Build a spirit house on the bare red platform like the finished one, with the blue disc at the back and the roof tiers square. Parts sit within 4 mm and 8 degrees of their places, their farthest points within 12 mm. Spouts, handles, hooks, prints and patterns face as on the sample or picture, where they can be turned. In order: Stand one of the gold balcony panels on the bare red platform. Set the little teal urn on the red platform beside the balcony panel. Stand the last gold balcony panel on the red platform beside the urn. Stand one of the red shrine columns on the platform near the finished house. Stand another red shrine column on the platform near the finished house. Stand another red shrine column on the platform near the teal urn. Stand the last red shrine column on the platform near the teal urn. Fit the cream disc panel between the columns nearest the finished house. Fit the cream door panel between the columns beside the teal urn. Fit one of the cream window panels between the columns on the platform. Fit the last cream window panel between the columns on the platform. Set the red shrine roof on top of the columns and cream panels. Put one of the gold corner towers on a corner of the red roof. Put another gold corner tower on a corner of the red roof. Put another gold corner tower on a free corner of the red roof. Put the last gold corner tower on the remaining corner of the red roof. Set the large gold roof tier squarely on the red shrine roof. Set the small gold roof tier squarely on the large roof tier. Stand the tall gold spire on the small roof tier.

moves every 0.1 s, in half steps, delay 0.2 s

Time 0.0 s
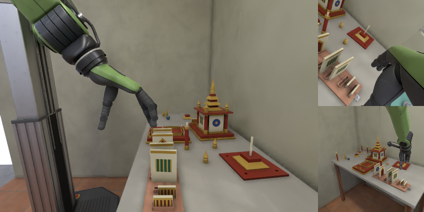C512 R482528332500600500597500523096t515488623i521606624m504606625r487607622e414424330

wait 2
Ri501500500r500489501
Ri502500500m501500500r500458494
Rm502500500r502436467
Rm502500500r503448447
Ri501500500r502477457
Rr501496478
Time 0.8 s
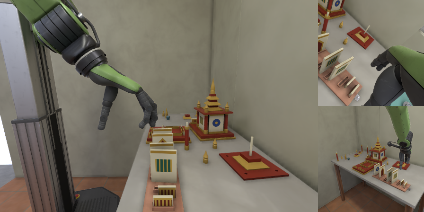C512 R482528332500600500597500523096t515488623i523605624m505606625r488551604e414424330

Rr500499493
Rt500501500i500499500m500499500r500500495
R504498495502504499500t500509501i500488501m500491500r500501496
R511494487502512496500t500511501i500485501m500488500
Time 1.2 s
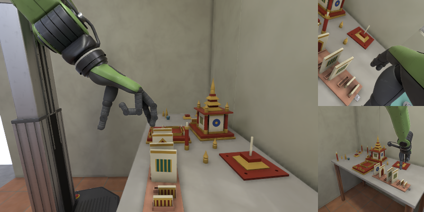C512 R482528332500600500597500523096t515488623i524605624m506606625r490539569e414424330

R511496477504520495500t500515501i500487500m500488500
R505502469504528495500t500512500i500489500m500488500
R498508467503532493500t500513500i500488500m500488500
R494512465504534492500t500513500i500487500m500488500
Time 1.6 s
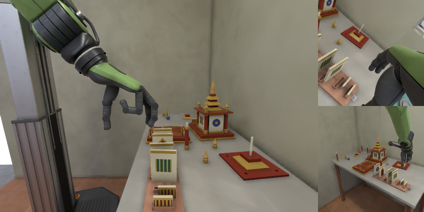C512 R484528329503600502599497512075t515502624i524590625m506594625r490540566e411426329

R491514467504536492500t500513500i500488500m500488500
R489516468503536493500t500511500i500488500m500488500
R486518471504534495500t500509500i500488500m500488500
R487520472504534495500t500509500i500489500m500488500
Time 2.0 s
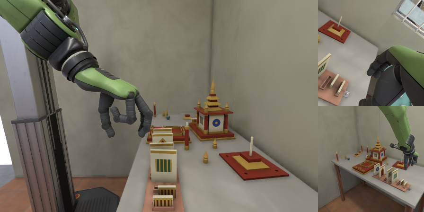C512 R483531321509600503599492485045t515517624i524574625m506578625r490540566e405432329

R484522474504534495500t500510500i500495500m500489500
R481524477504534495500t500508500i500497500m500495500
R479524478504534495500t500504500m500496500
R477526482504534495500t500501499i500498499m500498499
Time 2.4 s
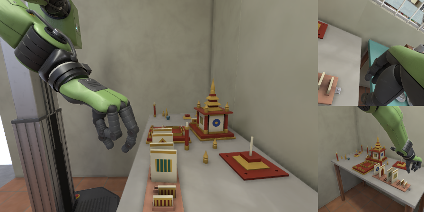C512 R480535315514599504591489460021t515528625i524563625m506564626r490540566e399439330

R475528486504534495500t500506498i500495499m500495498r500500498
R473532487504536495500t500503499i500498499m500499499r500500499
R473532490505536497500t500507499i500497500m500498500r500500498
R471532494505534497500t501509498i499497499m500497499r500500497
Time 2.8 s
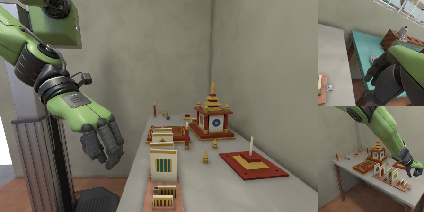C512 R475541311518598503577487437012t515533623i524560625m506560624r490540565e393448332

R472534498505532497500t501508498
R472534503506532498500t500494502i500504501m500503501r500500502
R475528506506528498500
R480522507504520499500
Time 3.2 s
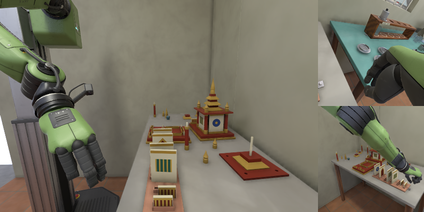C512 R469549310521598502558489419001t516541622i523557624m506557623r490540562e389456336

R486518505503514500500
R488512504503510500500
R494506502502506499500
R497504502500504500500
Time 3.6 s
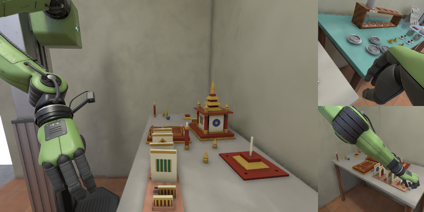C512 R465554311522597502545491411015t515532625i523562625m506562625r490540566e387460338

hold
hold
hold
R500498500 B503500502
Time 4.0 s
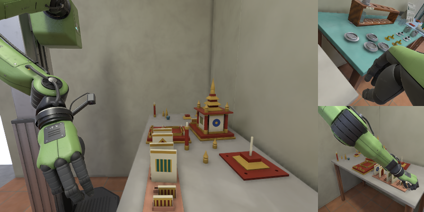C512 R464554311523597501543491410015t515532625i523562625m506562625r490540566e387461339

B512500509
B525500518
B536501527
R512504506 B546502535
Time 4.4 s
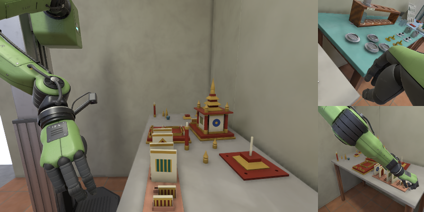C512 R468554313523597502544491411015t515532625i523562625m506562625r490540566e395461340

R509502506 B554502540
B560502542
B563503545
B564503547
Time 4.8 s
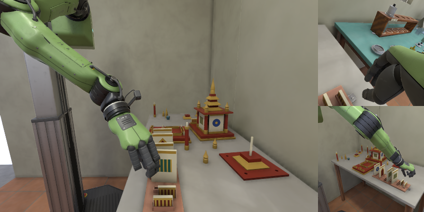C512 R504554332522597504554491416015t515532625i523562625m506562625r490540566e429461351

B563503545
B559502541
R498498501 B553502537
B545502532
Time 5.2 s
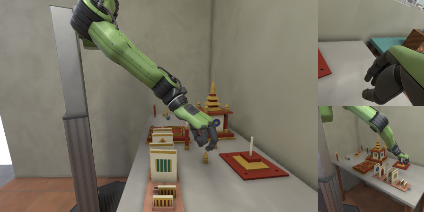C512 R551554365521597507566491426015t515532625i523562625m506562625r490540566e468461370

B535501526
B523501516
R494498495 B510500507
B502500496
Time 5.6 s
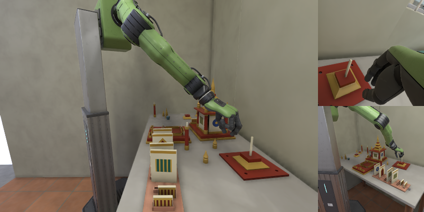C512 R573554385520598509572491431015t515532625i523562625m506562625r490540566e490461383

B499500483
B500500469
R502500499 B500500455
R503500500 B500500444
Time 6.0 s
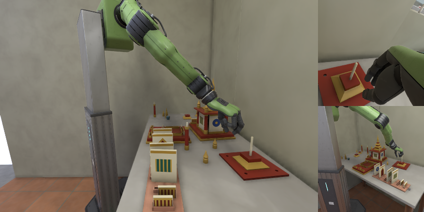C512 R569554379521597509570491429015t515532625i523562625m506562625r490540566e486461380

R499500498 B500500435
B500500431
B500500429
B500500431
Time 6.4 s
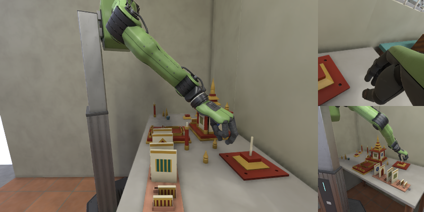C512 R549554356522597505556491418015t515532625i523562625m506562625r490540566e466461371

B500500436
B500500445
R501498502 B500500456
B500500470
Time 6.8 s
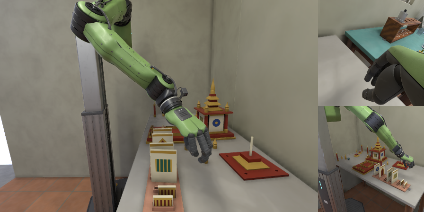C512 R522554334523597500538491408015t515532625i523562625m506562625r490540566e445461366

R502500503 B500500485
R505500504
hold
hold
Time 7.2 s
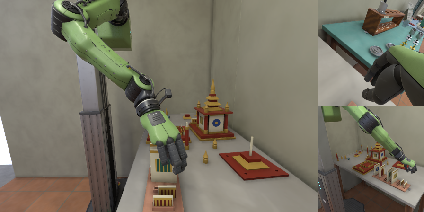C512 R511554328523597499531491405015t515532625i523562625m506562625r490540566e438461365

hold
hold
R491508501500506500500
R482518503501514502500
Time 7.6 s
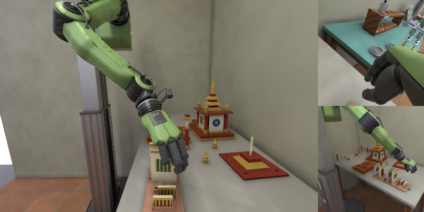C512 R511554328523597498531491405015t515532625i523562625m506562625r490540566e438461366

R475528503501522502500
R469536505503528500500
R470540507504528502500
R476542507504526502500
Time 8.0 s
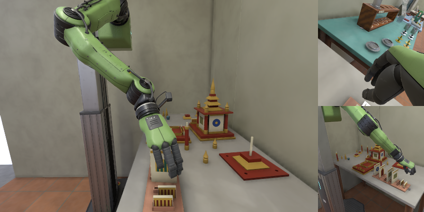C512 R506560329521598497516493402015t515532625i523562625m506562625r490540566e437467370

R486540508504522502500
R493532507502516503500
R498518504
hold
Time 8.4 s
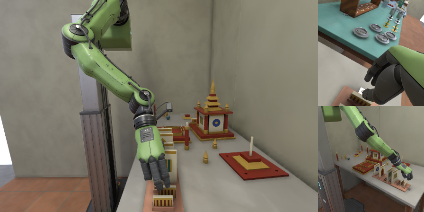C512 R502569330519598496500496400015t515532625i523562625m506562625r490540566e439475376

hold
hold
hold
R500512500502502499500
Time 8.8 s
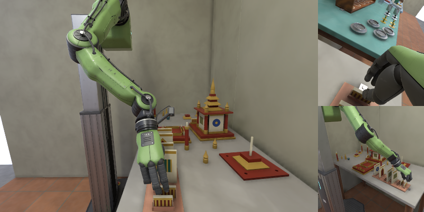C512 R502569330519598496499496400015t515532625i523562625m506562625r490540566e440476376

R499524498503502500500
R500524500503502500500
R500518500503502500500
R500514500501502502500
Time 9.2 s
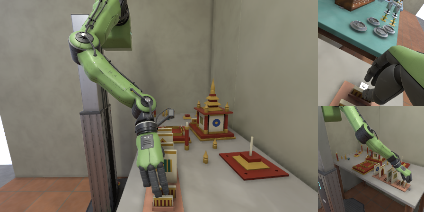C512 R502573330518598497498498400015t515532625i523562625m506562625r490540566e442478379

R498514501501502502500
R500514500
R500514500503502500500
R500514500
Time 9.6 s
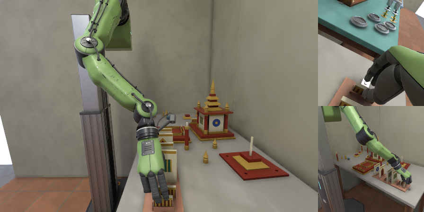C512 R502576330518598499497499400015t515532625i523562625m506562625r490540566e444480381

R500512500
R500506500
hold
hold
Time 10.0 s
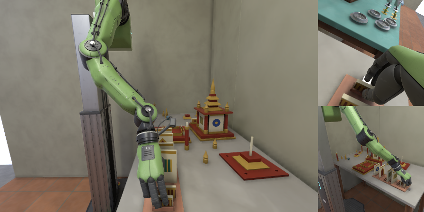C512 R502579330518598500496500400015t515532625i523562625m506562625r490540566e447482382

hold
Rt500505500i500496500m500496500
Rt500506500i500495500m500495500
Rt500506500i500495500
Rt500506500i500494500m500495500
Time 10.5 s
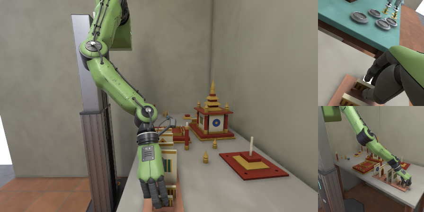C512 R502579330518598500496500400008t515536625i523558626m506558625r490540566e446482382

Rt500501500i500494500m500497500
Rt500506498i500497499m500498499
Rt501514494i499495497m500496497r500500498
Rt502522491i498493496m500493496r500500497
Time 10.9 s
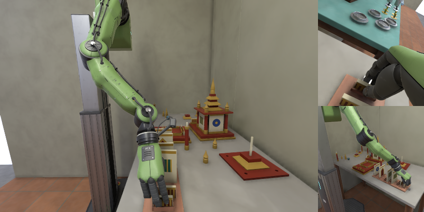C512 R502579330518598500496500400005t515536625i524555626m506556626r490540566e446482382

Rt502521491i498491496m500491495
R501500502t502519493i497490496r500500497
Rr500500497
hold
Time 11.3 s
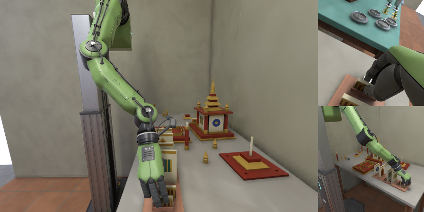C512 R502579330518598500496500400003t516539624i524557625m507557625r490540562e447482382

Rr500501497
Rr500498501
Rr500498501
hold
Rr500498502
hold
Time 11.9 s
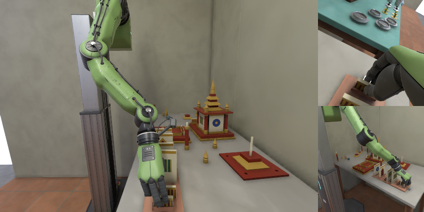C512 R502579330518598500496500400003t516539624i523557625m507557625r490538562e447482382

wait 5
R500486500
R503470500497498500500
R515450504494488499500
R529432509493478497500
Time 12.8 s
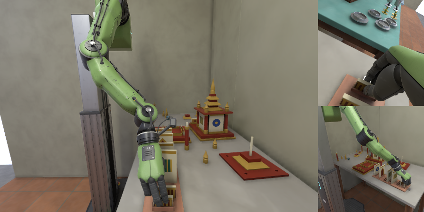C512 R502577330518598499496499400003t516539624i523557625m507556625r490537562e444480380

R542426524493470497500
R550428538496464498500
R552432549496462498500
R548436557497464500500
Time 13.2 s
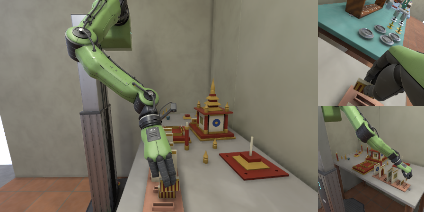C512 R510562334520598497514494401003t516539624i523557625m507556625r490537563e439470372

R541442564497464500500
R536446570498464501500
R529446578498464501500
R522450582500464503500
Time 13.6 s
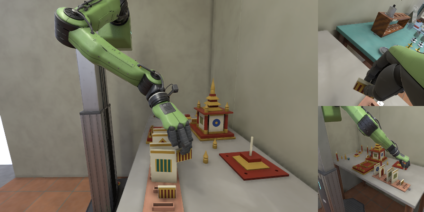C512 R520549347520598500541492409003t516539624i523557625m507556625r490537562e438461365

R516454584500464503500
R509456585501464502500
R503462576501468502500
R498472563501476502500
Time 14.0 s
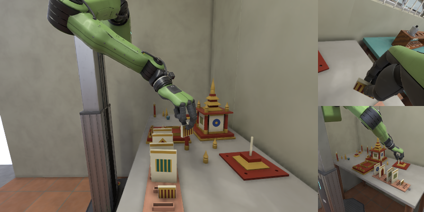C512 R524538365518598504564492424003t516539624i523557625m507556625r490537562e440452361

R497480547501484502500
R498486531501488502500
R499492516
hold
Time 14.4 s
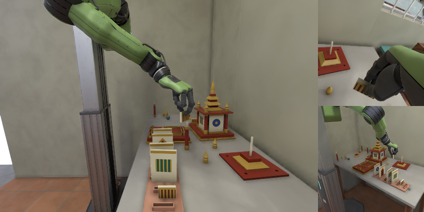C512 R524532377515599508576493436003t516539624i523557625m507556625r490537562e441449359

hold
hold
R500500500500498500500 B496500504
B484500514
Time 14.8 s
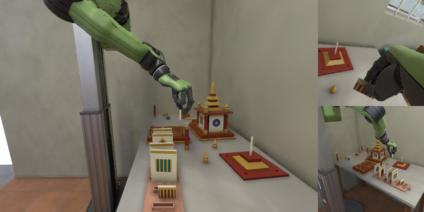C512 R524531379515599508577494437003t516539624i523557625m507556625r490537563e441448359

R497500500500500500500 B471499526
R493496500 B467499530
B476499522
hold
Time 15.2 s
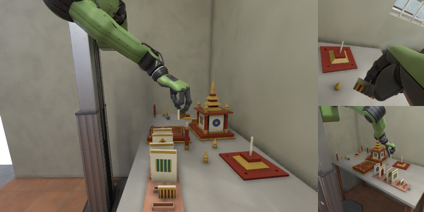C512 R519531384514599509582494443003t516539624i523557625m507556625r490537562e439448358

hold
R516506501
hold
hold
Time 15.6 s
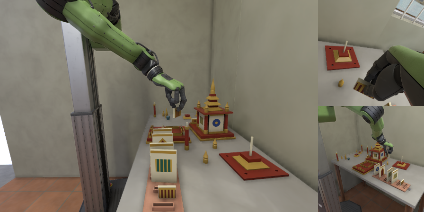C512 R520531385514599510582494444003t516539624i523557625m507556625r490537563e438448358

hold
hold
hold
hold
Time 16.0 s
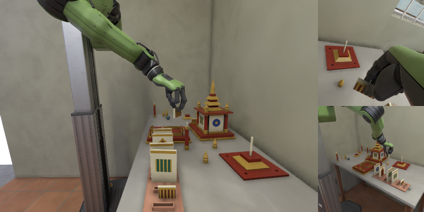C512 R519531384514599510582494444003t516539624i523557625m507556625r490537562e438448358

hold
R489504508501498502500
R478512518501494504500
R467520533500490507500
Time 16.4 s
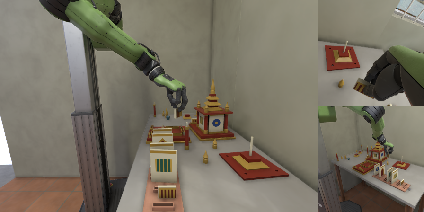C512 R519532385514599510583494444003t516539624i523557625m507556625r490537563e438448358

R458526548501486509500
R447530560504482509500
R440532568504478509500
R439530573503476508500
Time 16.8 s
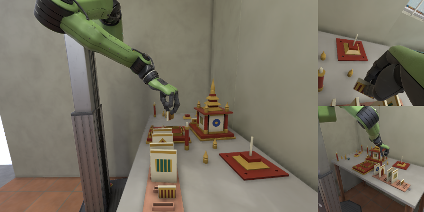C512 R510537395507599512588500453003t516539624i523557625m507556625r490537563e428457363

R445524574503476505500
R449520573502478503500
R455520571502478503500
R459518569503478500500
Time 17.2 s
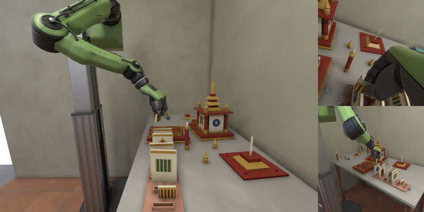C512 R498543411500599515595505469003t516539624i523557625m507556625r490537563e414468375

R463514568503480498500
R469516567500480497500
R476518566499480496500
R482526564500482493500
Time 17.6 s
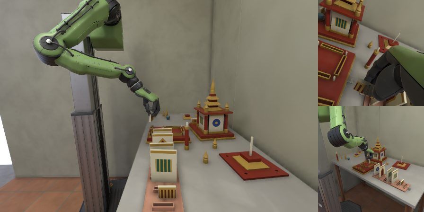C512 R490547426499599515599503484003t516539624i523557625m507556625r490537563e402477392

R487534561499484491500
R490550554498488494500
R493562545498490494500
R495560528
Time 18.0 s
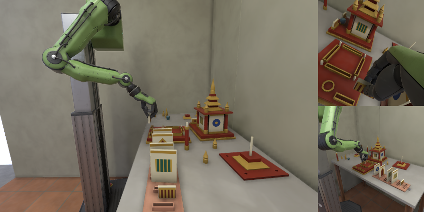C512 R488555439503599514600498496003t516539624i523557625m507556625r490537563e396483412

R499550513
R500540503500500500500
R500530500
R498516501
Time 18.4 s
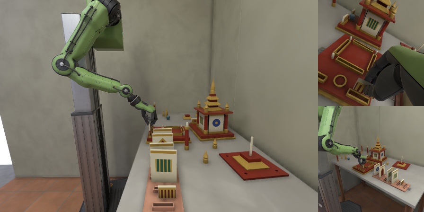C512 R487566443504599513600496498003t516539624i523557625m507556625r490537563e397487420

R498506501
R500500500
hold
hold
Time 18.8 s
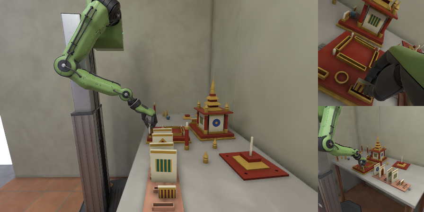C512 R487568443504599513600496498003t516539624i523557625m507556625r490537563e398488420

hold
R500506500
R500512500500500497500
R501514502
R501510502
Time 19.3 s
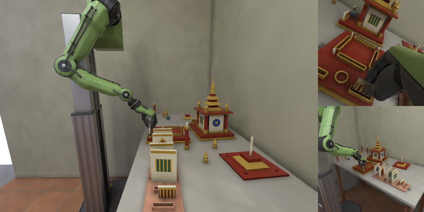C512 R487570443505599514600495498003t516539624i523557625m507556625r490537563e398488420

R501506502
R501504504
R500500507
R500500507
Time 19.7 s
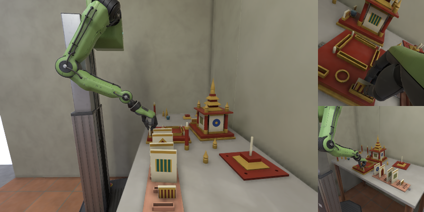C512 R488571443505599514600495498003t516539624i523557625m507556625r490537563e399488421

hold
R500502503
R500504500
R500506500
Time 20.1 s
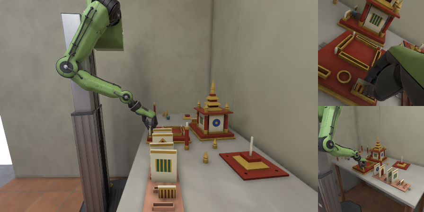C512 R488571444505599514600495499003t516539624i523557625m507556625r490537563e399489422

R499506498
R499504498
hold
R500502500
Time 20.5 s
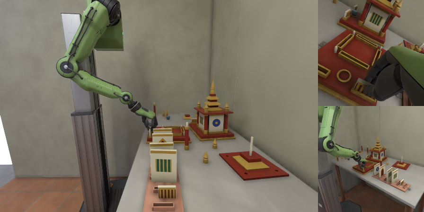C512 R488572444505599514600495498003t516539624i523557625m507556625r490537563e399489422

hold
hold
R499506498499498498500
R498510497
R498512497499498498500
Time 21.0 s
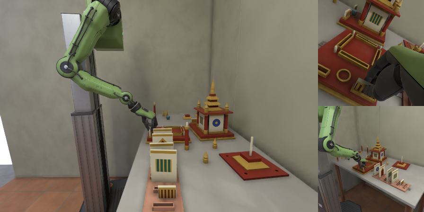C512 R487573443506599514600494499003t516539624i523557625m507556625r490537563e399489422

R499512498
hold
R500506500
hold
